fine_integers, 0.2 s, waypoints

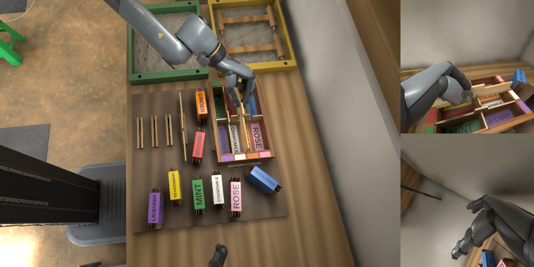R 530 -241 336, 75 66 1, 64 -72 -26, 96, tips 17 -13 122, 29 106 124, 6 107 125, -18 107 121. L 615 149 105, 5 -61 -79, -100 -5 -2, 0, tips 16 -38 123, 24 -53 125, 6 -54 124, -13 -42 57. Camera 471 -152 722, 3 34 -94, 99 -10 0
52995,-24092,33581,-17911,-4225,-16306,9600,1682,-1268,12194,2905,10595,12350,560,10698,12462,-1797,10677,12109,61542,14870,10463,18954,-18096,6681,0,1647,-3754,12333,2402,-5314,12482,560,-5406,12437,-1347,-4195,5679

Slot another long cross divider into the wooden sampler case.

53023,-24128,33566,-17912,-4223,-16305,9600,1682,-1267,12195,2905,10594,12350,560,10697,12462,-1797,10676,12109,61678,14855,10400,18954,-18095,6675,10,1777,-4709,11983,2304,-4647,12222,560,-5029,12196,-1324,-4117,5721
